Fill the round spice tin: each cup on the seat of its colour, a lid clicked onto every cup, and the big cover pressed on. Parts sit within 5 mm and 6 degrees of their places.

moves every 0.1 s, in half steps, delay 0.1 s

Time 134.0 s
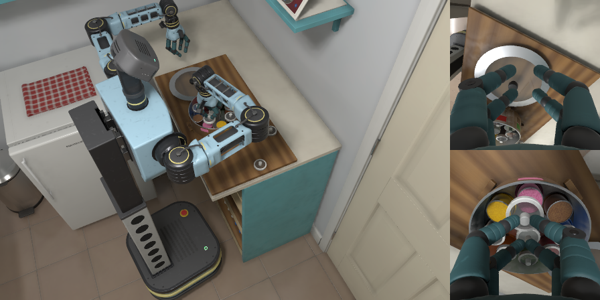C554 R471804518505599509406501535010t519487631i519513631m481508629r481493629e513743450 L434796605509599493565500576021t518518631i519481631m481482631r481518631e362743572

R499500497
hold
hold
R498514489
R496526482
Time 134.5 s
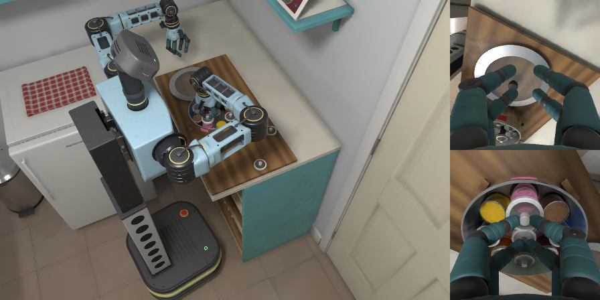C554 R470805518504599510406500535010t519487631i519513631m481508629r481493629e512744451 L434796605509599493565500576021t518518631i519481631m481482631r481518631e362743572

R496530482
R498528489
R498522495
R499520497
R499520497
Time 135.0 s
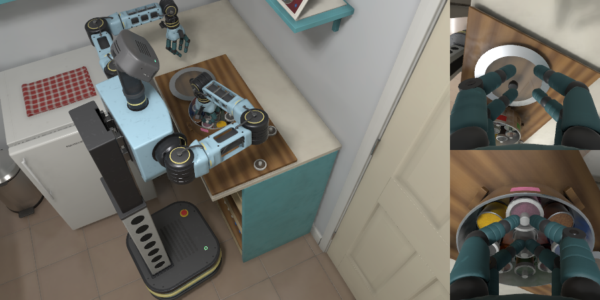C554 R469811516504599510406500535010t519487631i519513631m481508629r481493629e513746450 L434796605509599493565500576021t518518631i519481631m481482631r481518631e362743572

R499522497
R499524497
R501530498
hold
R501528498502500501500
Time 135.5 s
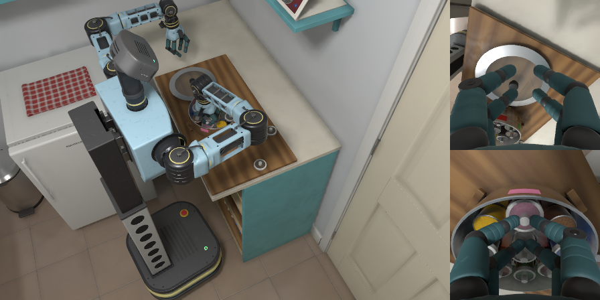C554 R469813516504599509406500535009t519487630i519513630m481508629r481493629e512747450 L434795605509599493565499576021t518518631i519481631m481482631r481518631e362743572

hold
hold
hold
R499512496t500503500i500495500
R501500496t500501500i500498500
